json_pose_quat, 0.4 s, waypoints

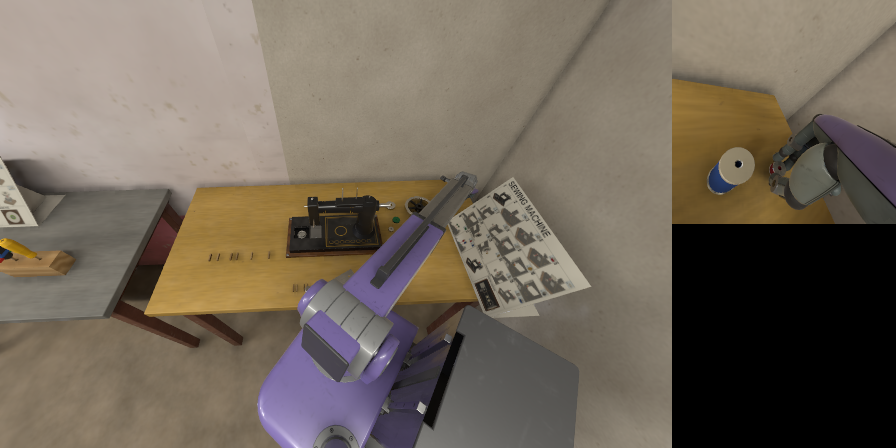R -29 -862 825, -1 -3 -100, -21 -98 4, 12, tips 16 33 122, 24 61 123, 6 60 123, -8 29 70, -16 30 61. Base. Head -55 53. Camera -4 107 1669, 34 -49 -80, -82 -57 0
{"arm": {"position": [-0.029, -0.862, 0.825], "rotation": [0.018, 0.994, -0.107, -0.003], "gripper": 0.012, "thumb": [0.016, 0.033, 0.122], "index": [0.024, 0.061, 0.123], "middle": [0.006, 0.060, 0.123], "ring": [-0.008, 0.029, 0.070], "little": [-0.016, 0.030, 0.061]}, "base": [0.000, 0.000, 0.000], "head": [-0.963, 0.926]}

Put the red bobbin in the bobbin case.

{"arm": {"position": [-0.029, -0.863, 0.842], "gripper": 0.000, "thumb": [0.016, 0.041, 0.119], "index": [0.023, 0.057, 0.122], "middle": [0.006, 0.057, 0.121], "ring": [-0.008, 0.028, 0.065], "little": [-0.016, 0.031, 0.058]}, "base": [-0.001, 0.000, 0.000]}
